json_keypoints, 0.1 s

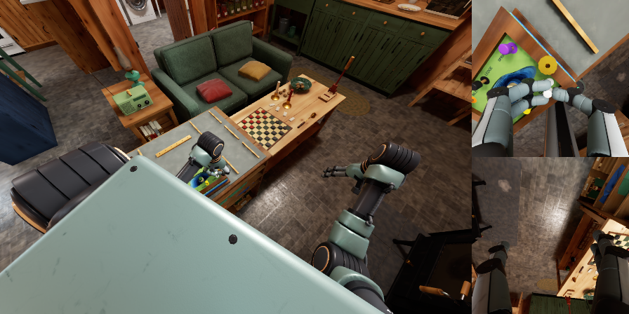R 544 -196 176, 16 0 -99, 0 100 0, 126, tips 0 -75 146, 12 74 147, -12 74 147. L 339 283 84, -1 0 -100, 38 -93 0, 1, tips 0 10 129, 12 -7 130, -12 -9 130. Base. Head 32 58. Camera 111 37 757, 45 28 -85, 53 -85 0
{"right": {"points": [525.6, -196.2, 295.0, 544.1, -269.1, 176.3, 544.2, -123.0, 176.5], "thumb": [0.0, -74.9, 145.6], "index": [11.5, 73.7, 146.7], "middle": [-11.5, 73.7, 146.7]}, "left": {"points": [339.3, 282.8, 204.1, 342.6, 273.4, 84.0, 334.7, 292.7, 84.1], "thumb": [0.0, 9.7, 128.6], "index": [11.5, -7.3, 130.4], "middle": [-11.5, -9.3, 130.2]}, "base": [0.0, 0.0, 0.000], "head": [0.560, 1.014]}

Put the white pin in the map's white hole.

{"right": {"points": [525.2, -195.7, 294.9, 543.9, -268.7, 176.3, 543.9, -122.6, 176.4], "index": [11.5, 73.6, 146.8], "middle": [-11.5, 73.6, 146.8]}, "left": {"points": [339.3, 282.6, 199.2, 342.5, 273.4, 79.1, 334.8, 292.3, 79.2], "thumb": [0.0, 7.2, 127.8], "index": [11.5, -5.8, 130.0], "middle": [-11.5, -6.6, 129.1]}, "base": [0.0, -0.1, 0.000]}
